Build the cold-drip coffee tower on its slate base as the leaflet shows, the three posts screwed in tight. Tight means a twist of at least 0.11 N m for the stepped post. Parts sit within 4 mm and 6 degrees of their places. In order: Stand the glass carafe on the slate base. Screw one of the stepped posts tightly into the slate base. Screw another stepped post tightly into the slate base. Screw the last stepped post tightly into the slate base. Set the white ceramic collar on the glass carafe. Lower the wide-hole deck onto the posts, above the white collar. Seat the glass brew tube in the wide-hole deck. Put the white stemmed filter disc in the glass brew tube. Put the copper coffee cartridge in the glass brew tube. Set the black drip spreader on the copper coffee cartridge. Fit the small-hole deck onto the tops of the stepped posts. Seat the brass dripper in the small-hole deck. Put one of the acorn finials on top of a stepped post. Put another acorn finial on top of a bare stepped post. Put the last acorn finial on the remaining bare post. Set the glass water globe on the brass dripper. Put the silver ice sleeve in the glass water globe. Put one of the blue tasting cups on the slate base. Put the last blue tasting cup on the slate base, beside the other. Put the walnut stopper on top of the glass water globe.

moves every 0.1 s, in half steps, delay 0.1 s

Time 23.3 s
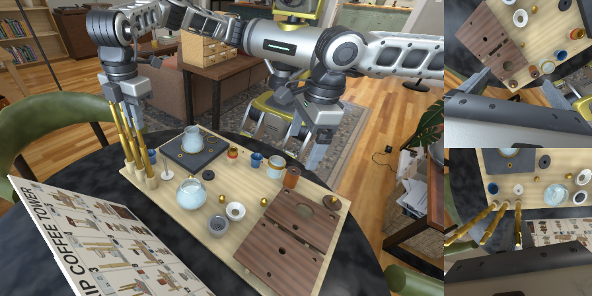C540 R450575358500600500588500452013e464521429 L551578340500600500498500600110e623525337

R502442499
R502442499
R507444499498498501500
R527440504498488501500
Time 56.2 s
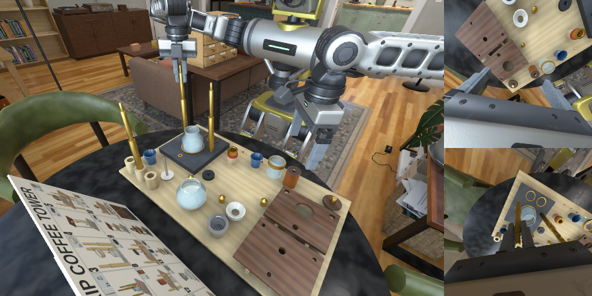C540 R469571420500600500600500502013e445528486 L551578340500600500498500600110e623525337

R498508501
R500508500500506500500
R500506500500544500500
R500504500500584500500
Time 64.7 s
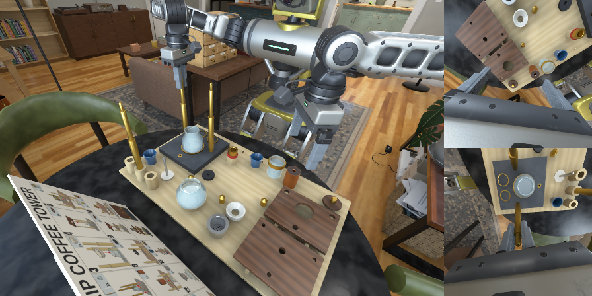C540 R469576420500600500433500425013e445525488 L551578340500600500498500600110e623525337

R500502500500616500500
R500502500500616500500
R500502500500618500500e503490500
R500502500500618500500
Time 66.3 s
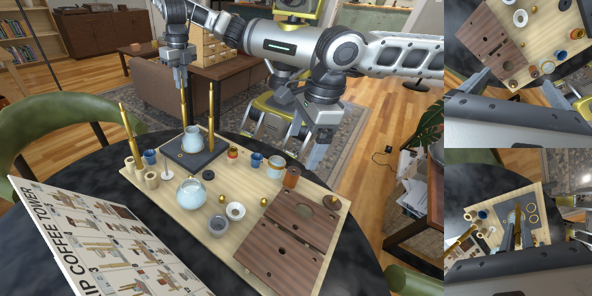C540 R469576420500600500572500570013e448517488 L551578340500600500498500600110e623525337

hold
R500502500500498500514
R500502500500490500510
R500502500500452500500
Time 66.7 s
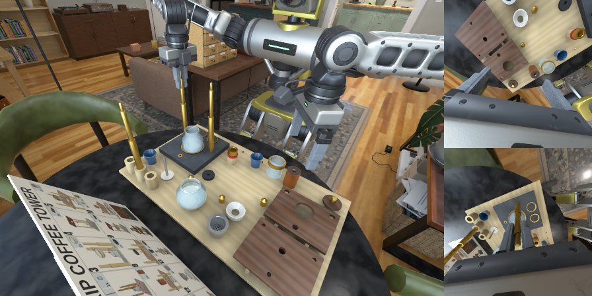C540 R469576420500600500572500570027e448518488 L551578340500600500498500600110e623525337

R499500498500408500500
R498498501500386500500e497508500
R498498501500384500500
R500500500500384500500
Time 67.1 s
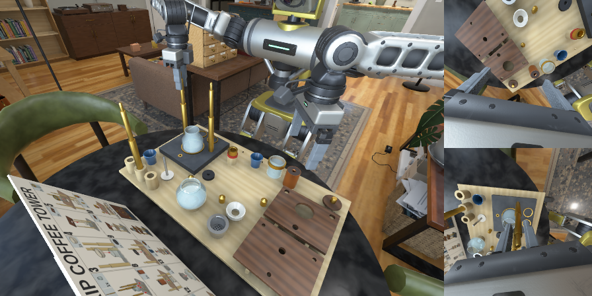C540 R469576420500600500514500599023e447520488 L551578340500600500498500600110e623525337

R500502500500384500500e497508500
R500500500500384500500
R500500500500382500500
R500500500500382500500
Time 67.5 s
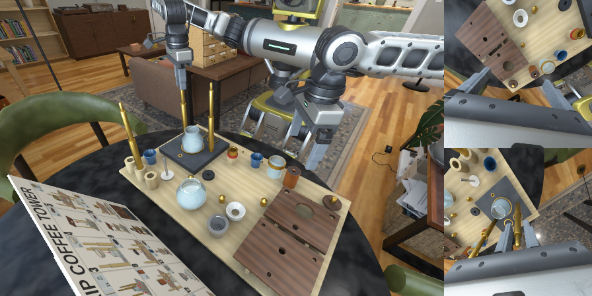C540 R469576420500600500434500575023e446522488 L551578340500600500498500600110e623525337

R500500500500384500500e498508501
R500500500500384500500
R502500499500384500500
R500500500499384498500e498506501
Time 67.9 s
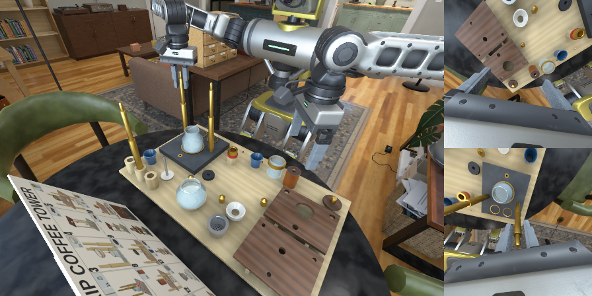C540 R469576420500600500400500499023e446524488 L551578340500600500498500600110e623525337

R500500500500382500500
R500500500500382500500
R500500500500384500500
R500500500500384500500e499506498
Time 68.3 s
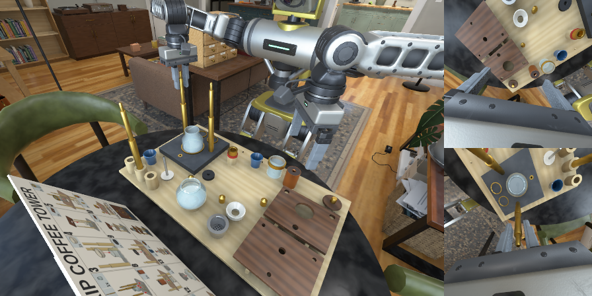C540 R469576420500600500436500423023e445526488 L551578340500600500498500600110e623525337

R500500500500384500500
R500500500500384500500
R500500500500384500500e499506498
R500500500500382500500
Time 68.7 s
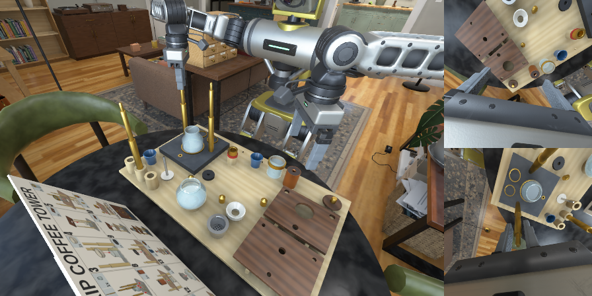C540 R469576420500600500516500401023e445528488 L551578340500600500498500600110e623525337

R500500500500382500500
R500502500500384500500e499506498
R500500500500384500500
R500500500500384500500
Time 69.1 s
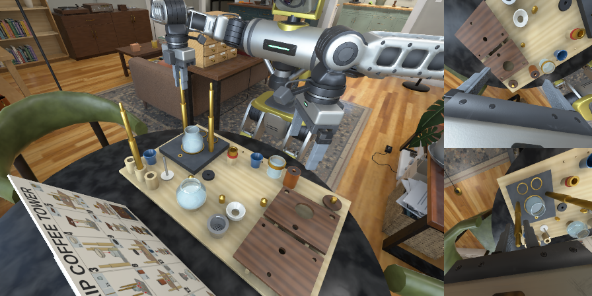C540 R469577420500600500585500448023e444529487 L551578340500600500498500600110e623525337

R500500500500392500500
R500500500501430502500e499500498
R500500500501474502477
R500500500500496500500
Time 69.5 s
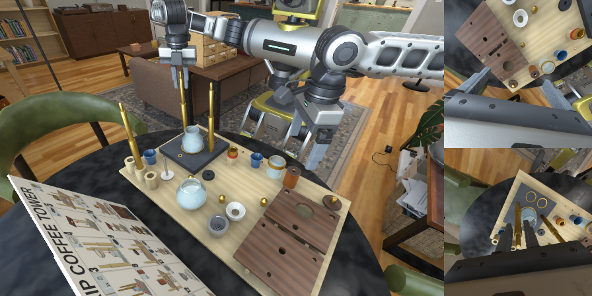C540 R469576420500600500600500508022e444530487 L551578340500600500498500600110e623525337

hold
R500500500
R500500500500508500500
R500500500500548500500
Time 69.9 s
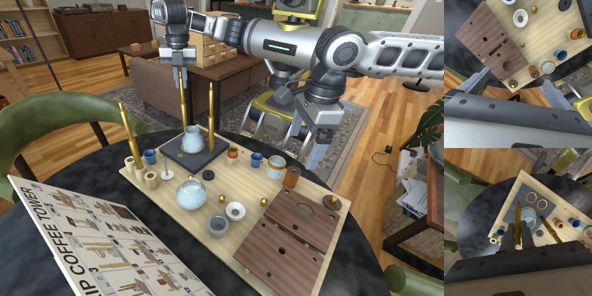C540 R469576420500600500600500508013e444530487 L551578340500600500498500600110e623525337

R500500500500592500500
R500500500500612500500e503488503
R500500500500616500500
R500500500500616500500
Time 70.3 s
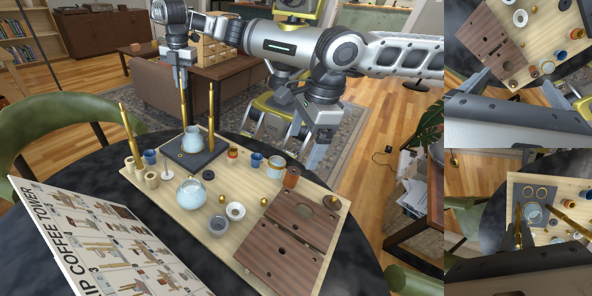C540 R469576420500600500584500446013e445528487 L551578340500600500498500600110e623525337

R500500500500616500500
R500500500500618500500e503490503
R500500500500618500500
R500500500500616500500
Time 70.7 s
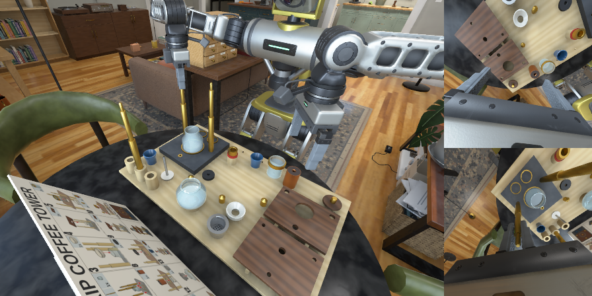C540 R469577420500600500513500401013e445527487 L551578340500600500498500600110e623525337

R500500500500616500500
R500500500500618500500e503490503
R500500500500618500500
R500502500500616500500
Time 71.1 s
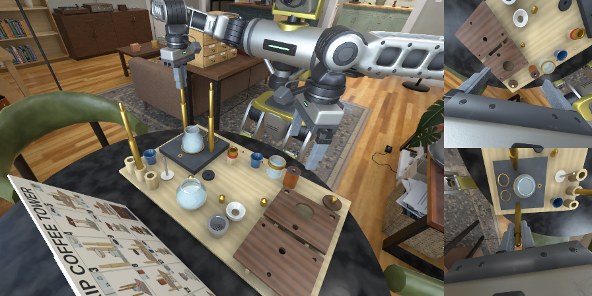C540 R469577420500600500433500426013e445525488 L551578340500600500498500600110e623525337

R500502500500616500500e504486502
R500502500500616500500
R500502500500616500500
R500502500500618500500
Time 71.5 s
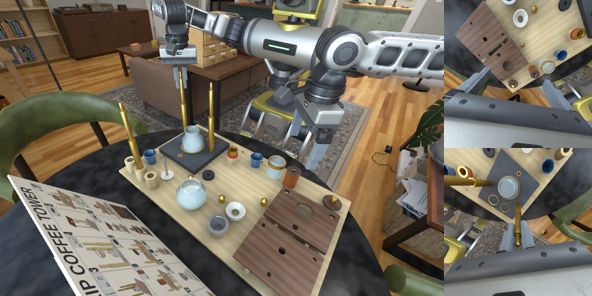C540 R469577420500600500400500501013e446523488 L551578340500600500498500600110e623525337

R500502500500618500500e503490500
R500502500500616500500
R500502500500616500500
R500502500500616500500e504488499
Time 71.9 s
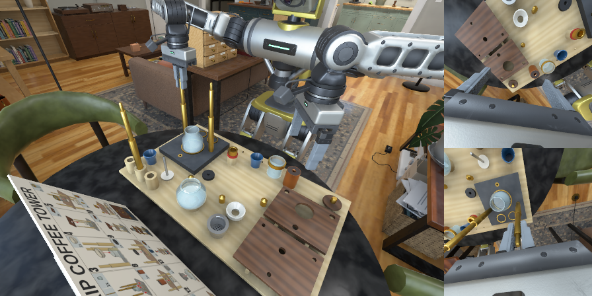C540 R469577420500600500436500577013e446522488 L551578340500600500498500600110e623525337

R500502500500616500500
R500502500500618500500
R500502500500618500500e504488502
R500502500500616500500
